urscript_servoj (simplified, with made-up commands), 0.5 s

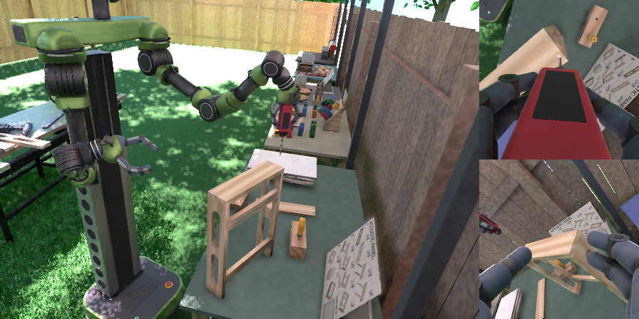R joints 41 -5 137 105 -86 80, 475 -261 1398, 89 41 -20, 22 -77 -60, 54, tips 0 -36 145, 12 35 146, -12 35 146. L joints -7 62 75 -25 -104 -151, 740 185 1435, -1 -1 -100, 82 58 -1, 35, tips 0 26 143, 12 -26 146, -12 -26 146. Torso joints 832. Base. Camera 1128 -910 1867, -41 79 -46, 87 49 6
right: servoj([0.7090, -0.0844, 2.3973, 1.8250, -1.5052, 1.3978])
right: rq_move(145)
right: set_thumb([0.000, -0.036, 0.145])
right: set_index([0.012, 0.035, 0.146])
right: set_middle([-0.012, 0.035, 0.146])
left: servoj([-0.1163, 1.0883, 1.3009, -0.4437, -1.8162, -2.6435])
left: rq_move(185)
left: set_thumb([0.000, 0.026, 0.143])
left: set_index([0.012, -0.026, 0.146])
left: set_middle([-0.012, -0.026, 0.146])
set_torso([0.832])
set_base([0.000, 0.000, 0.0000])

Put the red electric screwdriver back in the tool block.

right: servoj([0.7204, -0.0914, 2.4064, 1.8345, -1.5121, 1.3989])
right: rq_move(144)
right: set_index([0.012, 0.036, 0.146])
right: set_middle([-0.012, 0.036, 0.146])
left: servoj([-0.1181, 1.0832, 1.3249, -0.4469, -1.8310, -2.6496])
left: rq_move(215)
left: set_thumb([0.000, -0.014, 0.121])
left: set_index([0.012, 0.008, 0.132])
left: set_middle([-0.012, 0.008, 0.132])
set_base([0.104, 0.027, -0.0422])
